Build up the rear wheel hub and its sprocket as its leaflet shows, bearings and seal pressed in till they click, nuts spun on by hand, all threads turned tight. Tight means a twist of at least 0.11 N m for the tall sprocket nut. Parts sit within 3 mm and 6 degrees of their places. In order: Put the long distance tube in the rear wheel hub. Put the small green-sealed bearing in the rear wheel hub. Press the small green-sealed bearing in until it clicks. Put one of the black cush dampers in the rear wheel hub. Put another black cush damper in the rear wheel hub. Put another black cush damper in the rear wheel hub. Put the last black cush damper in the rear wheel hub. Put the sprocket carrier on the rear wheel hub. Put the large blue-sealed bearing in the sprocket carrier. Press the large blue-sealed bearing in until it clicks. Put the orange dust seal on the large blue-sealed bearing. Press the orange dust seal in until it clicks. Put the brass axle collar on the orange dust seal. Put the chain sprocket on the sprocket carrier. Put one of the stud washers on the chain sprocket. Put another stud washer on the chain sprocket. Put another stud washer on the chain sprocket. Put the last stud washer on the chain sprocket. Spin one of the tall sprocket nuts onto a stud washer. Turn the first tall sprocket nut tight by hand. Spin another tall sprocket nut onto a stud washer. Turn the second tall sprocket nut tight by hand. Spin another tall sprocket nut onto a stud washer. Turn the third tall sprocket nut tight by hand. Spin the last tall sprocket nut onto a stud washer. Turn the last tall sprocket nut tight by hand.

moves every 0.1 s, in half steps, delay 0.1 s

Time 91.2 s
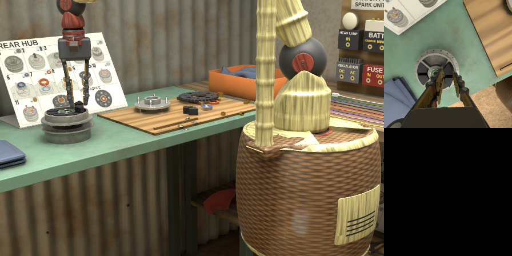C516 R408590640500600500597500523026e501476622

R502508501
hold
R502506501502500501508
hold
hold
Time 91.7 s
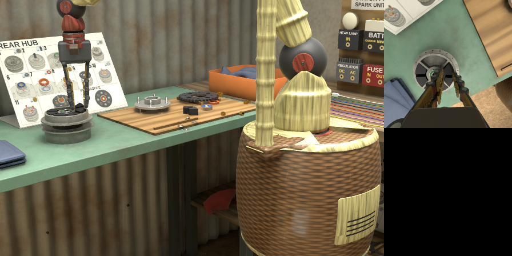C516 R408592640500600500597500522025e501476622

R502504501
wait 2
R502492501
R502480501
R502466501499502502506
R505454504
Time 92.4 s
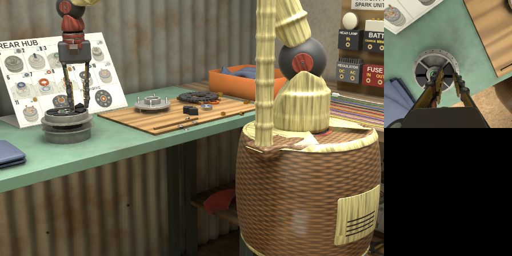C516 R408591640501600500597499523028e502476622

R523456519
R546464536502500501490
R568476556500500500490
R583484569500500500490
R591494578
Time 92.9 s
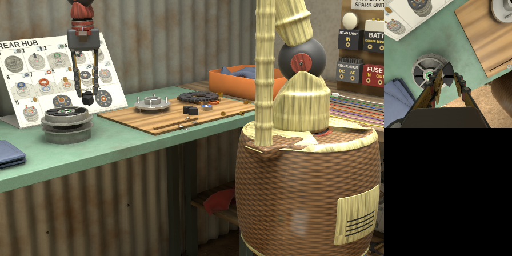C516 R418583649499600500598501522032e513468625

R593500580
R591518575
R583538569
R566568552
R543584536
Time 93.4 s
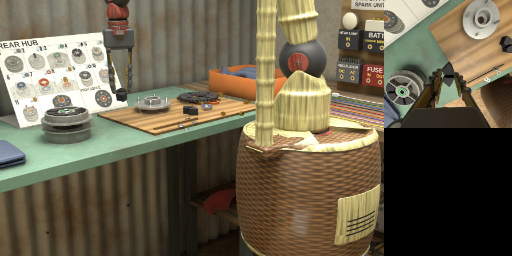C516 R440588668499600499598501522032e523466631

R524586518
R512568507
R507542501
R504520498
R503508500
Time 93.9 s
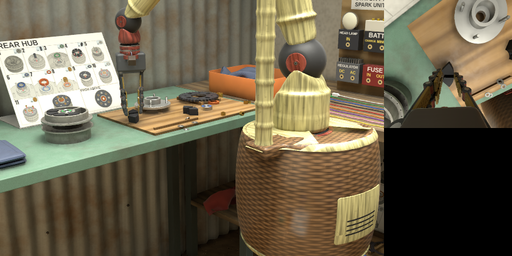C516 R445606672500600500598500522033e518471635

R503506497
hold
hold
R503504497500500500514
hold
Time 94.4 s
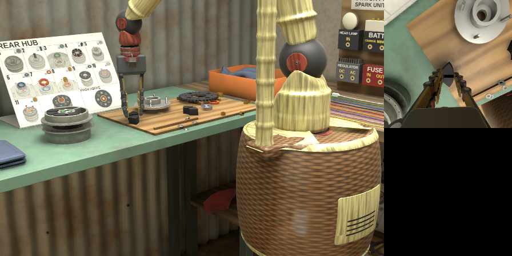C516 R445606672500600500598500522033e518471635

hold
hold
R504504498
hold
hold
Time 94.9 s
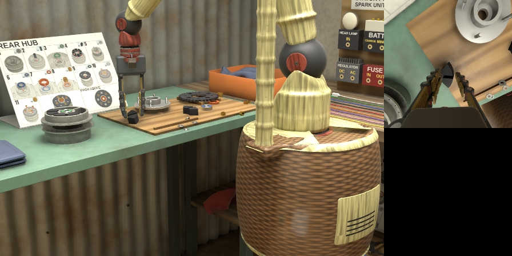C516 R445607672500600500598501522047e518471635

hold
hold
hold
hold
hold
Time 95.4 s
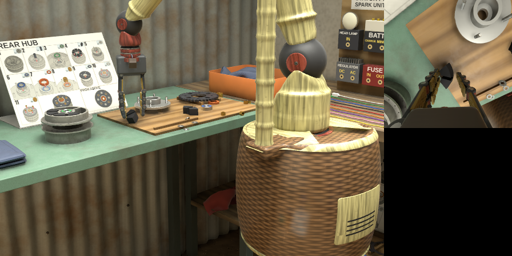C516 R445607672499600500598501522047e518471635

R504484498
R504472498
R501474498
hold
hold
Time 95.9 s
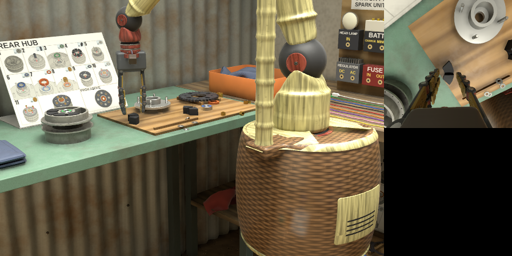C516 R445603672500600500598500522047e519470635

hold
R503506503500502500500
R502516504
R502518504500502500500
R502514501
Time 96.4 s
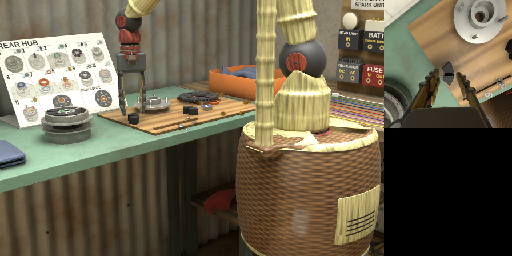C516 R445606672500600500598500521047e517471636

hold
hold
hold
R503496500502500501480
hold
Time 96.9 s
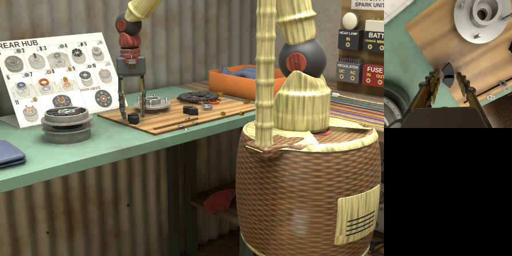C516 R445608672500600500598500521047e517471636

R503496500500500500500
hold
hold
hold
hold
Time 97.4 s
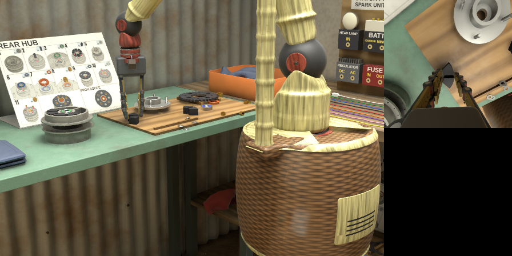C516 R445608672500600500598500521034e517471636

hold
hold
hold
R500466497
R495434493
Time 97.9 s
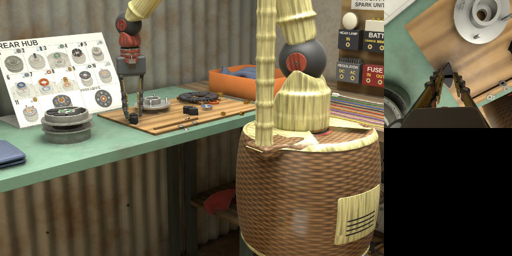C516 R445607672500600500598500521028e518471635

R483402483
R472398469
R444412451
R427442434
R413470423498498499500
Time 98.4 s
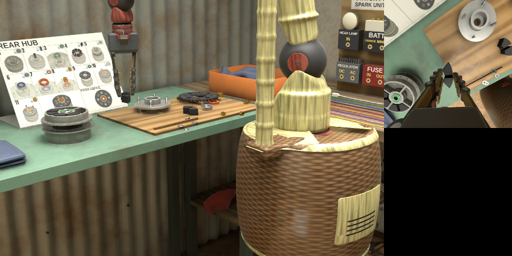C516 R438587666499600500598501521029e522465630

R410488417
R414500418
R421504424
R435512438
R453518453
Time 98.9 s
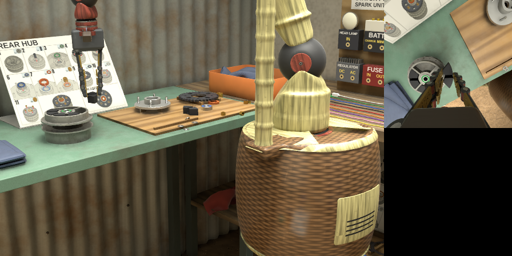C516 R415584646501600500598499522029e508471624

R476514475
hold
R503496500500498503500
R504494501
hold
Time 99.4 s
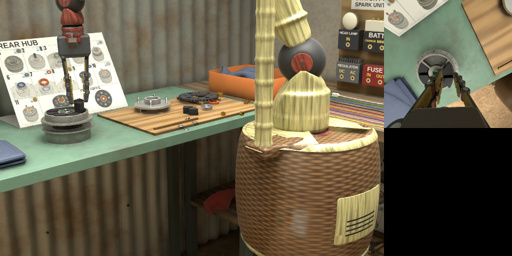C516 R408587640500600500597500522029e503475622

hold
hold
hold
R504496501
hold
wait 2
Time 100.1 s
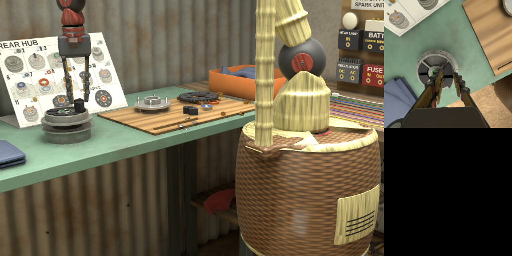C516 R408587640500600500597500522029e503475622

R503496500507502501500
R504496501513502503500
R504500498515500504500
R504502498510498503500
R504504498506500502500
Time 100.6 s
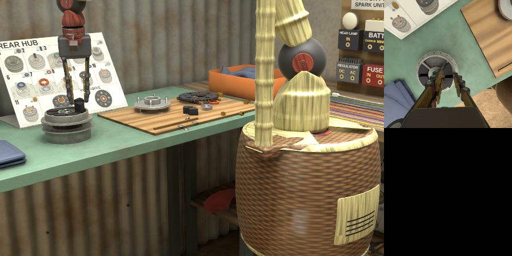C516 R408588640498600509598500522029e504474620

R503504500
R504502498
hold
R504498495
R504498495
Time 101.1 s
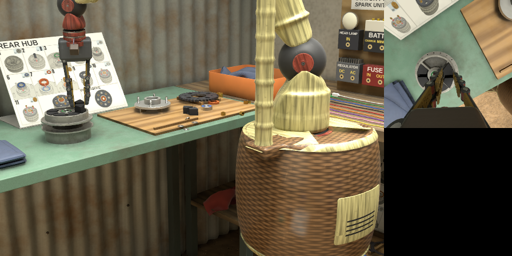C516 R409589640497600510598501522029e504474619

R504498495498500499500
hold
R502498501493500499500
R502498504488500498500
R502500504487500497500
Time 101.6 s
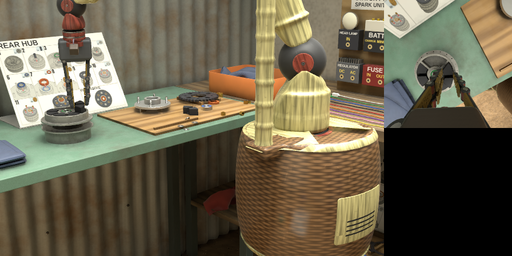C516 R409590640499600505598500522029e503475621

R502500504490500497500
R503504503
R503506500
R503508500
R503506500
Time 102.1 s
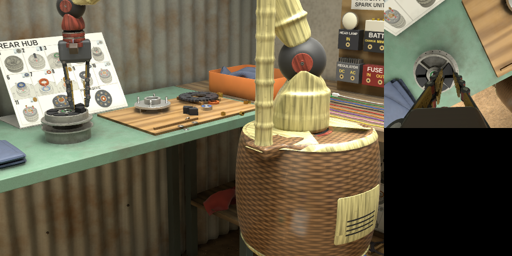C516 R408592640500600500598500522028e501476622

R503502500
R503500500499500502500
hold
hold
hold
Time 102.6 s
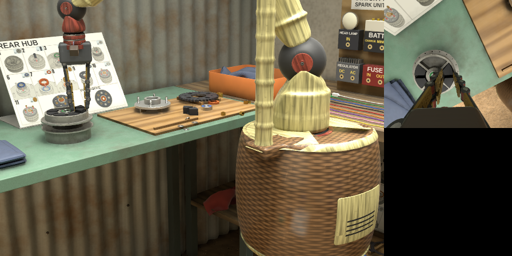C516 R408592640500600500598500522028e501476623

R503496500500500500511
hold
hold
hold
hold
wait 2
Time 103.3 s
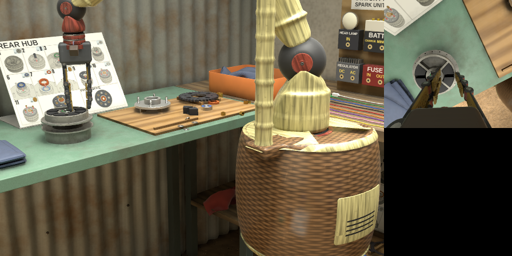C516 R408592640500600500598500522040e501476623

hold
R527484517500498500507
R556474536500494500500
R583472556502490501500
R598482566500486500500
R603492573500484500500
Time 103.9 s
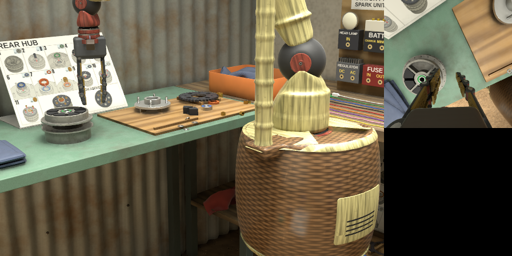C516 R423589651499600500596501528047e513469625

R606498573500482500500
R606498573501480498500
R608496574501480498500
R608496574501480498500
R609496575501480498500
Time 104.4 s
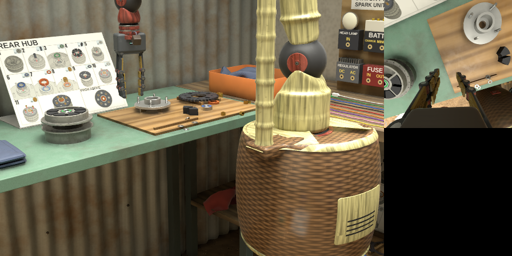C516 R450589670499600500590501544047e530463630

R609496575500480497500
R606496575500480497500
R606500575501480498500
R606508573503480497500
R597526568503482497500
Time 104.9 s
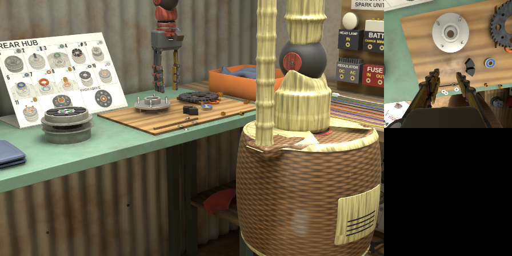C516 R478590689499600499580502559047e543460633

R583548556501486498500
R556562539501490498500
R530562520503492497500
R511540506
hold
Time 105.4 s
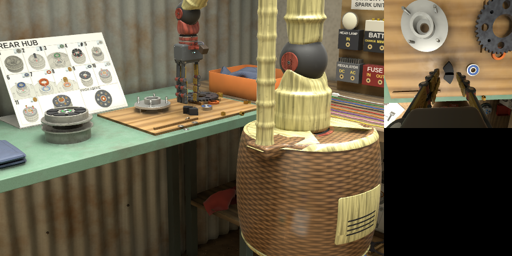C516 R491603697500600499575500566047e542463640

R503498500502500501500
hold
R503498500
hold
R504506498
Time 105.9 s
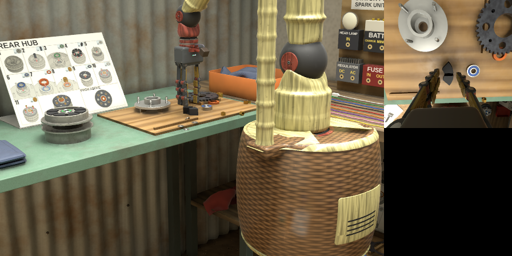C516 R491603697500600500575500566047e542463640

R505516497500498500500
R507520498
R503514500
R503506500
hold
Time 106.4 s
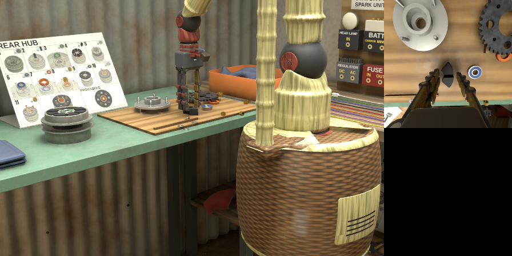C516 R491608697500600500574500567047e540465642

hold
R503496500500500500478
hold
hold
hold
hold
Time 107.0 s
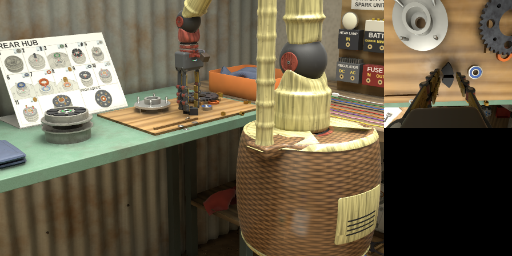C516 R491608697500600500574500567039e540465642

hold
hold
hold
R501498498500500500494
hold
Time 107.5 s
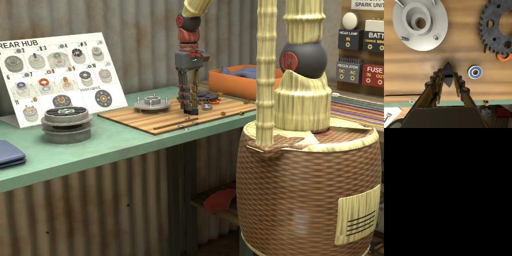C516 R491608697500600500574500567027e541465642

hold
R503498500
hold
hold
R498464499502494501500
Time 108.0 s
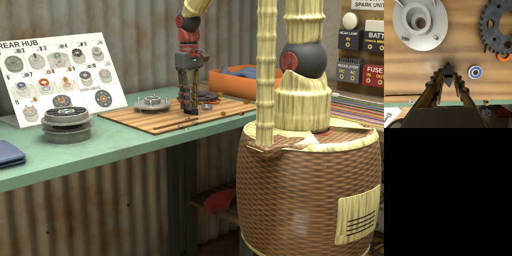C516 R491608697500600500574500567026e540465642

R494428495500490500500
R477398486500482500500
R456396474500476500500
R425416461500470500500
R403444451498466499500
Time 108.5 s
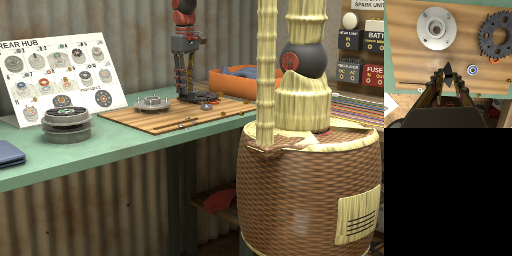C516 R484588693500600501564499577026e545459632

R391476443497464500500
R386490439499464502500
R389498436499462502500
R388496438499462502500
R388496438497462503500
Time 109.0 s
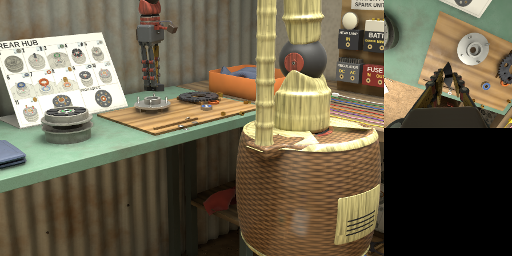C516 R455583679501600501536499593026e531462631

R386498437497462503500
R386498437499462504500
R385498438500462503500
R388498438499464502500
R388498438499466502500
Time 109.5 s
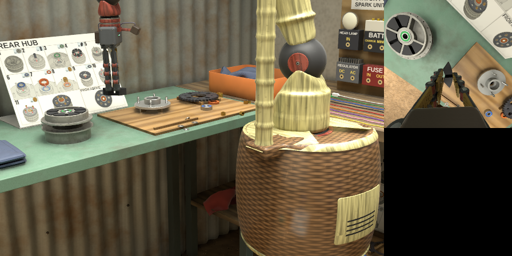C516 R425583663501600501503499600026e512470630

R389500439500468503500
R397504443500472503500
R416514454497480503500
R439520467497488503500
R470514483500494503500
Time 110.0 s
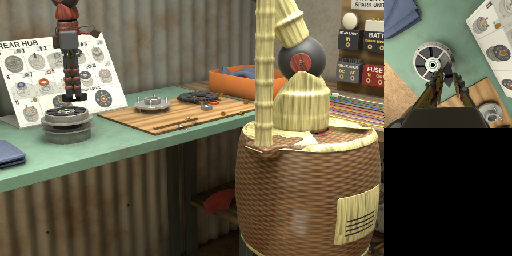C516 R401585650501600500481500598026e497480627

R492502494
hold
hold
R503498497496500507500
R504500495496500515500
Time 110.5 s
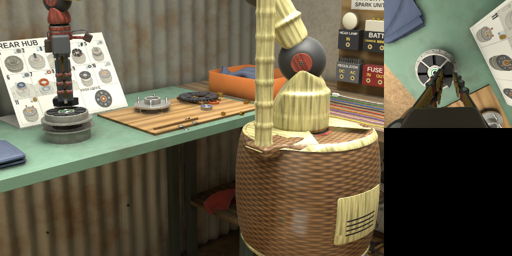C516 R397587648499600500478500598026e495482626

R507500498496500515500
R508500499498500512500
R504502501
R503504500
R503502500
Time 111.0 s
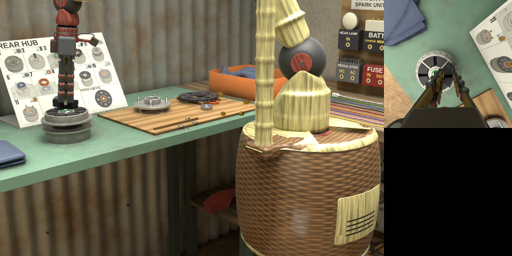C516 R397588647490599498478500598026e499479626

R506500499
R510498501
hold
R506496499
R506498499501500496500
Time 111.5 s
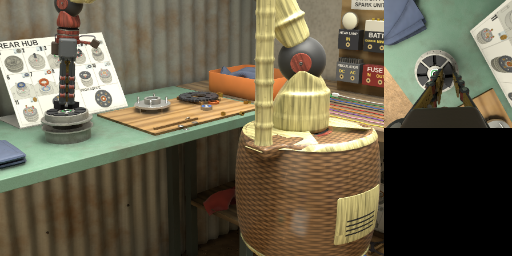C516 R398589648490599498478500598026e499478626

R503498500502500491500
R501498498502500488500
R500500497502500488500
R498500499503500490500
R501504498
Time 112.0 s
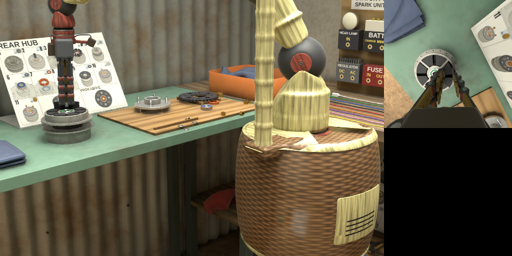C516 R397590648498600500478500598026e494482626

R501506498
R504508498
R503504500
R503502500
hold
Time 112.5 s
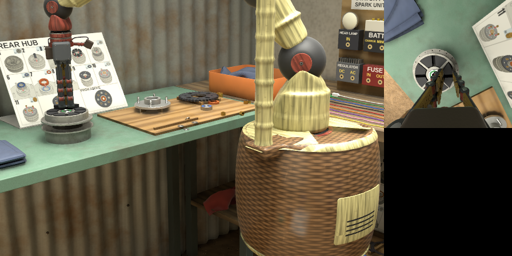C516 R397592647500600501478499598026e493483626

hold
R503496500
hold
hold
R503496500500500500514
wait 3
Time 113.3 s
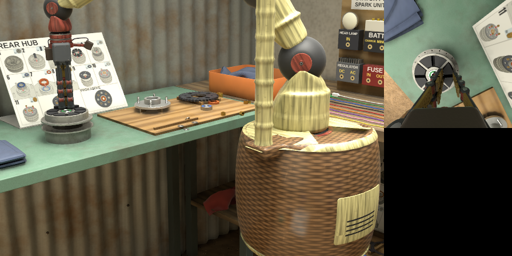C516 R397593648500600500478500598029e493484626

hold
hold
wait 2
R525484520500506500532
R545472546500514500500
R568472572499524502500
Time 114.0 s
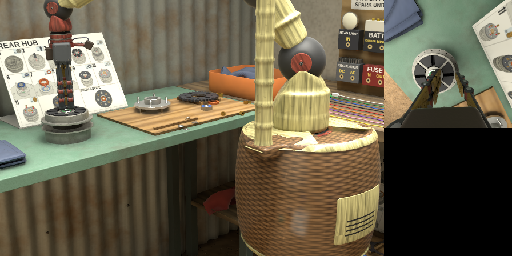C516 R400591650500600501481499598040e496481628

R582484586500534500500
R588494594498540499500
R588496594500544500500
R588496594501546498500
R589496593501548498500
